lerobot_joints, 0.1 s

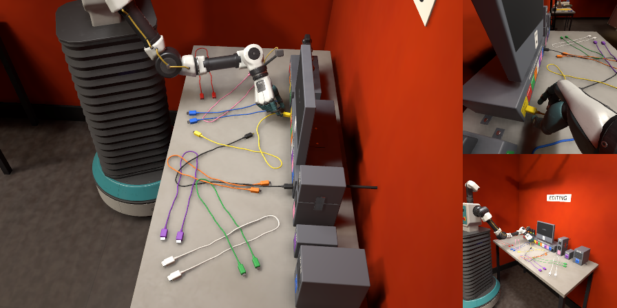R joints 23 20 70 -27 -78 129, 523 -525 50, 55 -23 -80, -46 -88 -7, 15, tips 15 27 124, 15 70 125, 7 44 68, -10 41 60, -22 40 55. Torso joints 366. Base. Camera 15 -1612 1089, 19 65 -73, 96 -28 0
{"j1.pos": 22.9, "j2.pos": 19.6, "j3.pos": 70.3, "j4.pos": -26.8, "j5.pos": -77.9, "j6.pos": 128.6, "grip.pos": 16, "thumb_x.pos": 15.2, "thumb_y.pos": 26.5, "thumb_z.pos": 124.1, "index_x.pos": 15.1, "index_y.pos": 69.6, "index_z.pos": 125.0, "middle_x.pos": 6.8, "middle_y.pos": 43.8, "middle_z.pos": 68.1, "ring_x.pos": -10.2, "ring_y.pos": 41.3, "ring_z.pos": 60.0, "little_x.pos": -22.1, "little_y.pos": 40.0, "little_z.pos": 54.9, "t1.pos": 366.2, "forward.pos": 0.0, "left.pos": 0.0, "turn_left.pos": 0.0}

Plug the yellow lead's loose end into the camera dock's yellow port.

{"j1.pos": 18.1, "j2.pos": 22.4, "j3.pos": 81.0, "j4.pos": -21.0, "j5.pos": -83.0, "j6.pos": 123.2, "grip.pos": 15, "thumb_x.pos": 15.5, "thumb_y.pos": 25.7, "thumb_z.pos": 124.1, "index_x.pos": 15.3, "index_y.pos": 67.6, "index_z.pos": 125.2, "middle_x.pos": 6.8, "middle_y.pos": 43.8, "middle_z.pos": 70.1, "ring_x.pos": -10.2, "ring_y.pos": 41.3, "ring_z.pos": 64.0, "little_x.pos": -22.1, "little_y.pos": 40.0, "little_z.pos": 57.9, "t1.pos": 366.3, "forward.pos": -0.1, "left.pos": 0.0, "turn_left.pos": 0.0}
